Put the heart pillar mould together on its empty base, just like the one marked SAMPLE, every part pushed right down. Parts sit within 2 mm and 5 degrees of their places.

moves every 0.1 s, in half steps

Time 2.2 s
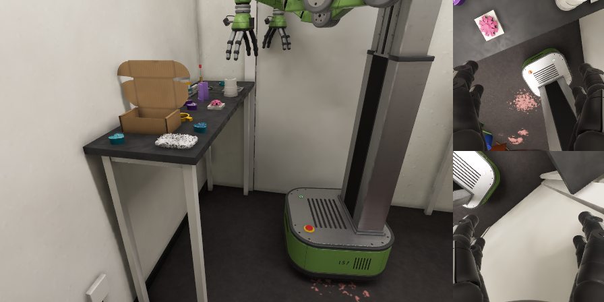C526 R567526635498600500438499578126t518426647i518574647m482574647r482426647e611492577 L517526539500600501560499580126t518574647i518426647m482426647r482574647e578480493

R501498497 L501498497
R495500498t500506500i500494500m500494500r500506500 L501504493503502503500
R482506499t500512500i500489500m500489500r500511500 L502512484508504510500
R464512495t500511500i500489500m500489500r500511500e487500512 L503528469514506525500
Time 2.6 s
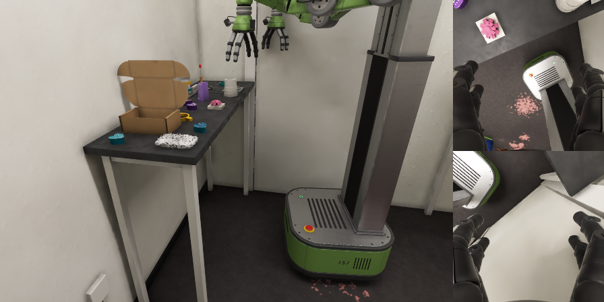C526 R564527635498600500438499578113t518435647i518565647m482565647r482435647e610492578 L517528537495600505562499579126t518574647i518426647m482426647r482574647e580482491

R446516489t500509499i500490499m500490499r500510499e482498514 L503538458523510542500e540540467
R432516482t500506500i500489500m500489500r500511500 L503546449526514550500
R416518473t500505500i500489500m500489500r500511500 L504548445523516547500
R402522464501496502500t500505500i500488500m500488500r500512500e462500513 L504550447512514536500
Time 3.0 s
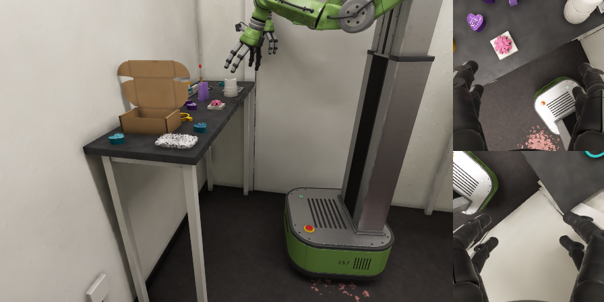C526 R549532631499600500438499578092t518444647i518552647m482552647r482448647e604494581 L516537527466592521568509572126t518574647i518426647m482426647r482574647e600494476

R393522459504482505500t500507500i500496500m500496500r500504500 L499540460506510526500
R392520455512466508500t500508500i500496500m500496500r500504500 L498526475503506518500
R394520450521450515500t500508500i500496500m500496500r500504500 L499514487
R397514447529438525500t500501501i500491500m500491500r500509500
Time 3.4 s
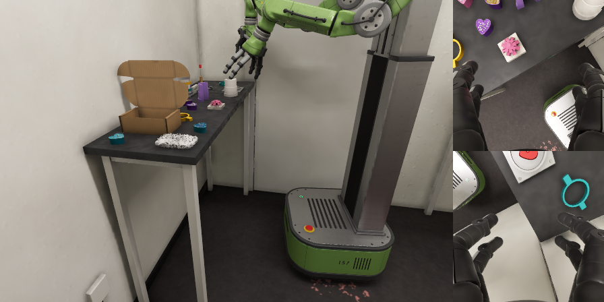C526 R526536622492599509419488558076t518453647i518545647m482545647r482455647e596496582 L515542523458587524570514570126t518574647i518426647m482426647r482574647e609498470

R402510443536430531500t500497500i500499500m500499500r500501500
R406504438539426532500t500502500i500501500m500501500r500499500
R412500432536422526500t500502500i500498500m500498500r500501500
R417494423532420515500t500512499i500482498m500482498r500518498
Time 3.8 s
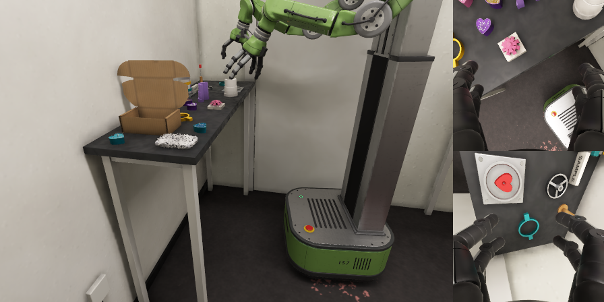C526 R508537611468592521407465510074t518453647i518543647m482543647r482456647e598503576 L516542522457587524570515570126t518574647i518426647m482426647r482574647e609498470

R424488412526418500500t500502500i500501500m500501500r500499500
R432486405523418487500i500506500m500506500
R439484397523420478500t500497500r500491500
R446484392524424473500
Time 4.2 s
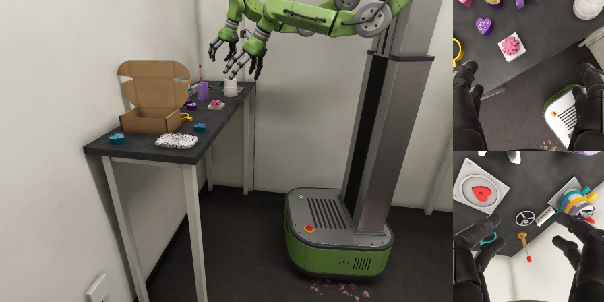C526 R491535589465592517419479445071t518456647i518543647m482543647r482457647e589500573 L516542523457587524570515570126t518574647i518426647m482426647r482574647e609498470

R452488390524430475500r500499500
R454494391523436482500e445460466 Le496520501
R452502392520442490500e457470461
R454514400514454499500
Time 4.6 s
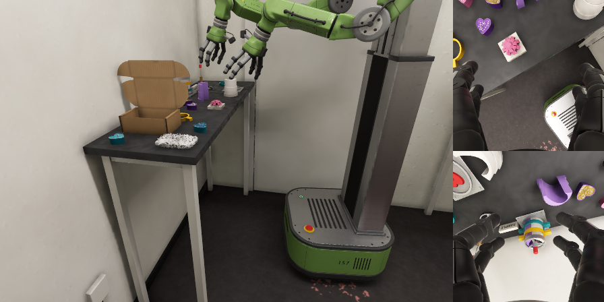C526 R481535566468593518451500413072t518456647i518544647m482544647r482456647e577493566 L516542522457587524570515570126t518574647i518426647m482426647r482574647e609500470

R457530425507474501500
R464542452499490503500
R476538477
R487526494
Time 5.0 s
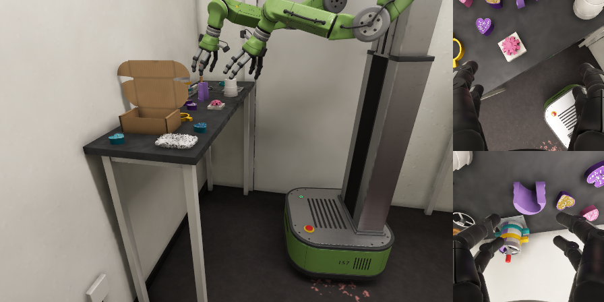C526 R474543556467593516458501409072t518456647i518544647m482544647r482456647e570492561 L516542522458587524570515570126t518574647i518426647m482426647r482574647e609500470

R497512503
R501502504
hold
hold
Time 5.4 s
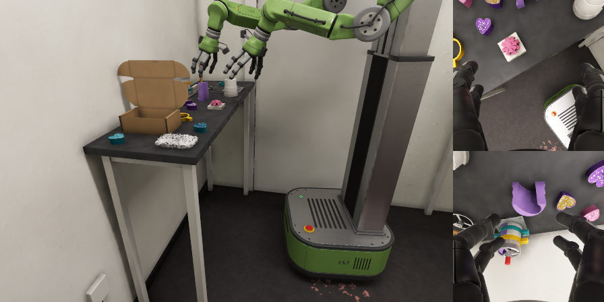C526 R474543557466593516457500410072t518456647i518544647m482544647r482456647e570493561 L516542522457587524570515570126t518574647i518426647m482426647r482574647e609500470

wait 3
R503498501
hold
hold
R496520501500502500500
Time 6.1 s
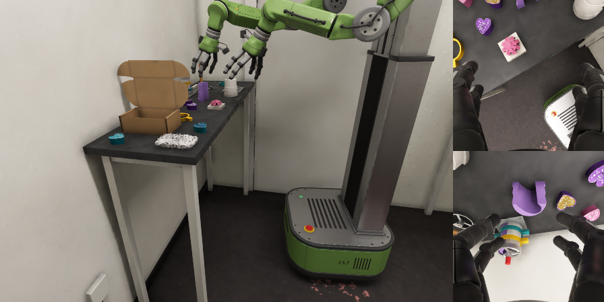C526 R474543557466593516457500410072t518456647i518544647m482544647r482456647e570493561 L516542522458587524570515570126t518574647i518426647m482426647r482574647e609500470

R491542504
R487552505
R487548505
R491536506
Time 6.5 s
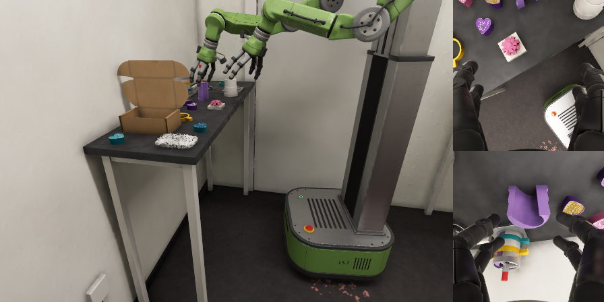C526 R471553558467593516456500410072t518456647i518544647m482544647r482456647e568495561 L516542522458587524570515570126t518574647i518426647m482426647r482574647e609500470

R495520504
R501508502
hold
hold
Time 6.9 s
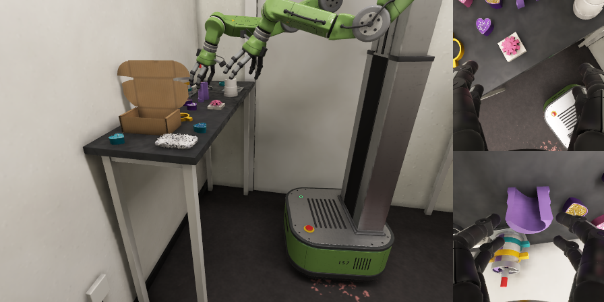C526 R470556558466593516456500410072t518456647i518544647m482544647r482456647e567495562 L516542522457587524570515570126t518574647i518426647m482426647r482574647e609500470

hold
R500500500t500503500i500497500m500497500r500503500
R497500499t500508500i500492500m500492500r500508500
R499500498500502500500t500512500i500488500m500488500r500512500
Rt500512500i500488500m500488500r500512500
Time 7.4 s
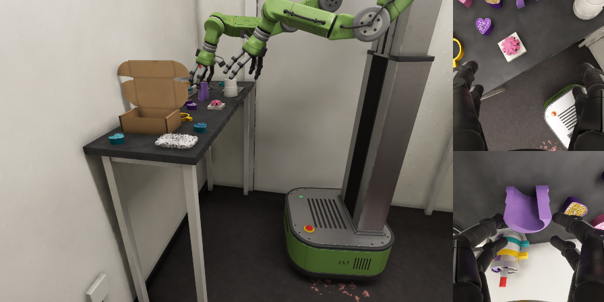C526 R469557558466593516456500410061t518462647i518539647m482539647r482461647e567495561 L516542522458587524570515570126t518574647i518426647m482426647r482574647e609500470

Rt500512500i500488500m500488500r500512500
R503498501t500503499i500495499m500496499r500504499
Rt500509497i500484496m500490497r500510497
Rt500516495i500474493m500483494r500518494
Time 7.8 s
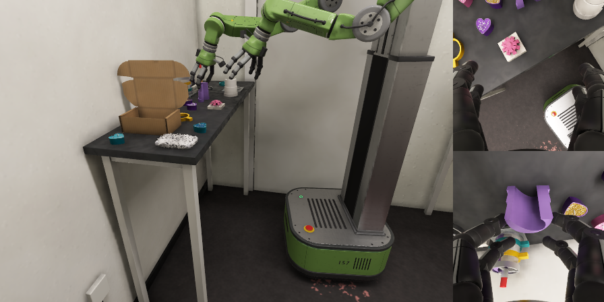C526 R470557558466593516456500410051t518467647i518534647m482526645r482474646e567495561 L516542522458587524570515570126t518574647i518426647m482426647r482574647e609500470

R502496499t500518495i500474492m500482494r500518494
R502486499t500521494i500471491m500485495r500515495
R503470501t500522494m500492498r500508498
R505446507500510500500i500471492r500503500
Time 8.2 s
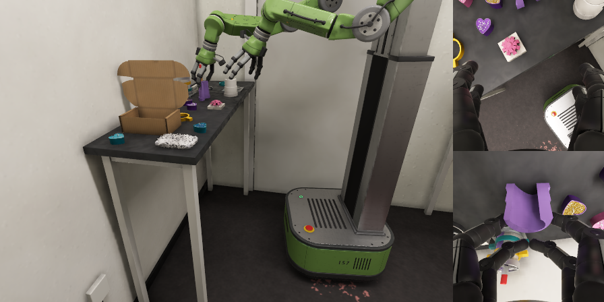C526 R470554558466593516456500410048t518468646i518533646m482507640r482493640e567495561 L516542522458587524570514570126t518574647i518426647m482426647r482574647e609500470

R512430513500522500500m500499500
R522422532503534501500
R535426555503546501500
R548446578503556501500
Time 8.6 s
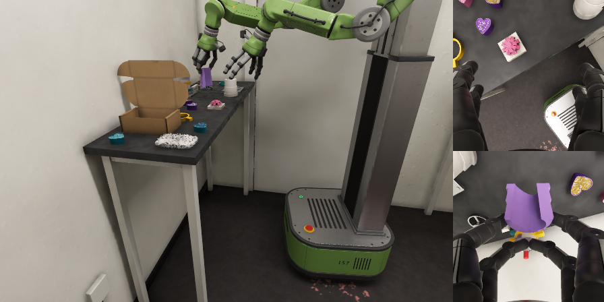C526 R474539565470592524437500423048t518469646i518533647m482507640r482493640e568492562 L516542522458587524570514570126t518574647i518426647m482426647r482574647e609500470

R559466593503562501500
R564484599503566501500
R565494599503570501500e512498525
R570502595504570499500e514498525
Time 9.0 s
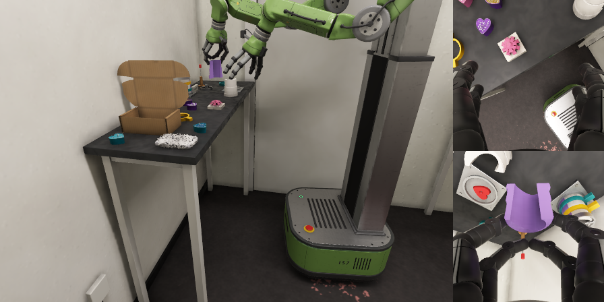C526 R486535585483592536409499459048t518469646i518533647m482507640r482493640e573492567 L516542522458587524570515570126t518574647i518426647m482426647r482574647e609500470

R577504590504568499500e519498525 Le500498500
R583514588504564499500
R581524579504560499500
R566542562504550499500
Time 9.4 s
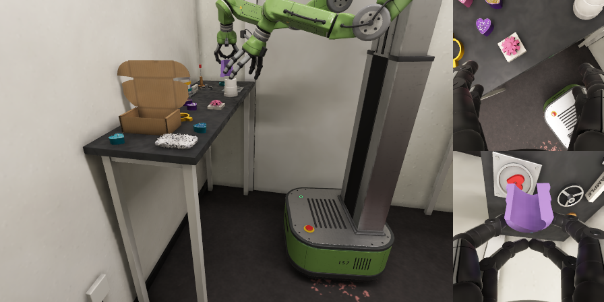C526 R503538603501591541400499503048t518469646i518533647m482507640r482493640e578494572 L516542522458587524570514570126t518574647i518426647m482426647r482574647e609500470

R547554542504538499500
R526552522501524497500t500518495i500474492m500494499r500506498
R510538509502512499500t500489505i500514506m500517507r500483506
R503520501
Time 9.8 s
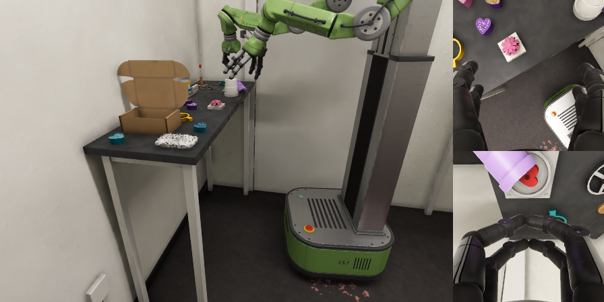C526 R509548609510590541403500523003t518488642i518507641m482509642r482491642e579497574 L516542522458587524570515570126t518574647i518426647m482426647r482574647e609500470

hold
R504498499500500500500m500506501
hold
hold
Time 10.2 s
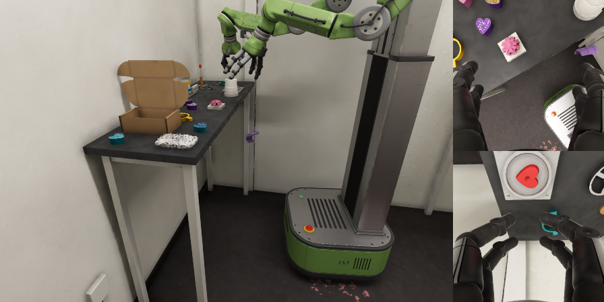C526 R509549609510590542403500523031t518476647i518523647m482524647r482477646e579498574 L516542522458587524570515570126t518574647i518426647m482426647r482574647e609500470

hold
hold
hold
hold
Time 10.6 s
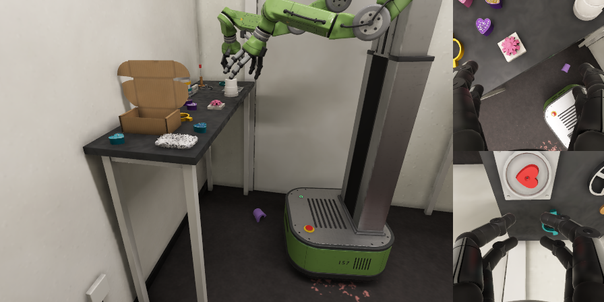C526 R509549609510590542403500523032t518476647i518523647m482524647r482476646e579498574 L516542522458587524570515570126t518574647i518426647m482426647r482574647e609500470

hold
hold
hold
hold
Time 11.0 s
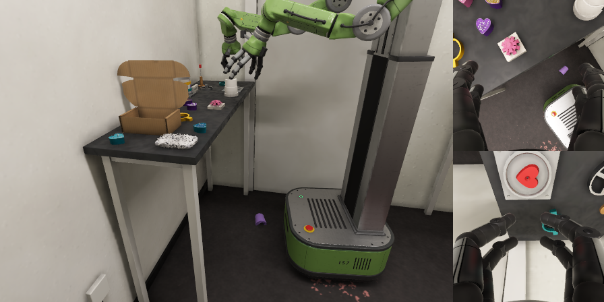C526 R509549609510590542403500523032t518476647i518524647m482524647r482476646e579498574 L516542522458587524570515570126t518574647i518426647m482426647r482574647e609500470

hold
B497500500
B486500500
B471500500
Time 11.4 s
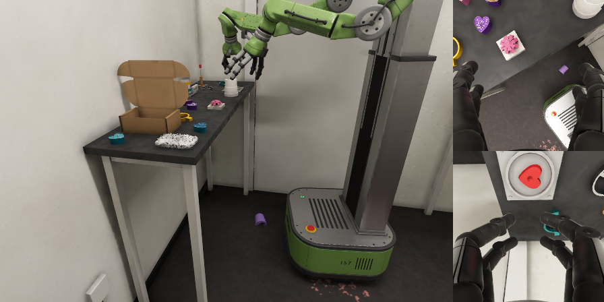C526 R511550609511590542403501523032t518476647i518524647m482524647r482476646e582498574 L518543522458588524570514570126t518574647i518426647m482426647r482574647e611500470

B457500499
B447500499
B443500499
B446500500
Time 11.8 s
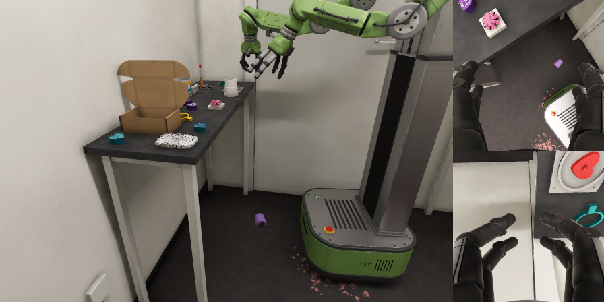C526 R536548607510590542403499523032t518476647i518524647m482524647r482476646e603498572 L543541520457587524570515570126t518574647i518426647m482426647r482574647e632500467

B454500500
B467500500
B483500500
hold
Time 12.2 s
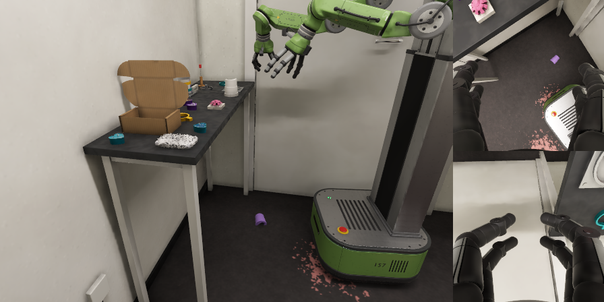C526 R548548605510590542403499523032t518476647i518524647m482524647r482476646e617498571 L554542519457587524570515570126t518574647i518426647m482426647r482574647e646500466

hold
hold
hold
hold
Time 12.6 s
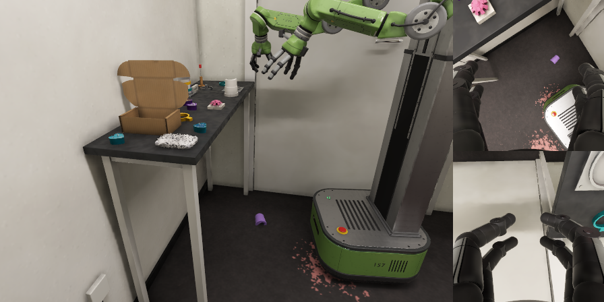C526 R546549606510590542403500523032t518476647i518524647m482524647r482476646e616498571 L552542519458587524570514570126t518574647i518426647m482426647r482574647e646500466

R510500494498484501500t500499500i500502500m500501500r500499500 L508496499
R510510487496464501500t500493500i500507500m500507500r500493500
R510520481492442501500t500488500i500512500m500512500r500488500
R510526477489424500500t500484500i500516500m500516500r500484500
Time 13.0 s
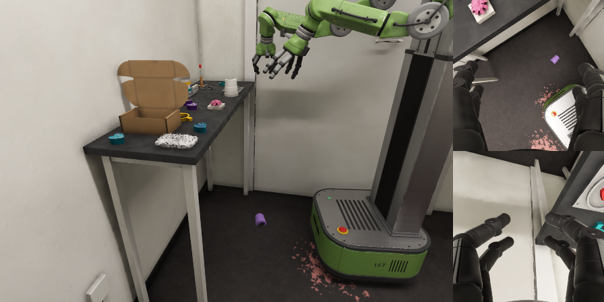C526 R548552603497592539400500493050t518467647i518532647m482532647r482468647e624501570 L553542519458587524570515570126t518574647i518426647m482426647r482574647e646500466

R511524478490414497500t500483500i500518500m500517500r500482500
R513522480490410497500
R514520481490410496500r500493500
R512520482491412493500m500503500
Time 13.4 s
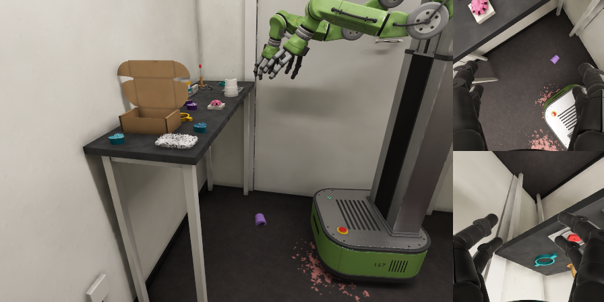C526 R549557598479595524425500433079t518453647i518547647m482546647r482453647e637505569 L553542519458587524570515570126t518574647i518426647m482426647r482574647e646500466

R509518484493412492500
R507520484494412490500
R507518484496410489500
R509518484496410489500
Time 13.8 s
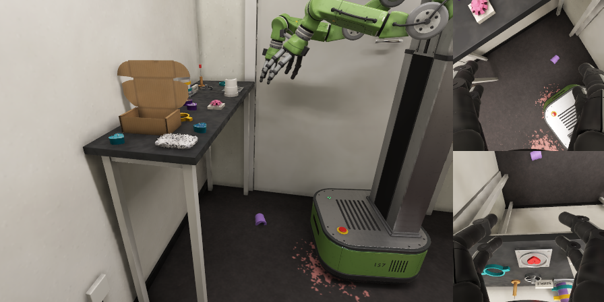C526 R550561594477597507473501404079t518452647i518547647m482547647r482453647e639505570 L553542519458587524570515570126t518574647i518426647m482426647r482574647e646500466

R509518484498410490500e486484508 Le500502500
R509516484502412488500
R508516482504412490500
R507520480504412490500
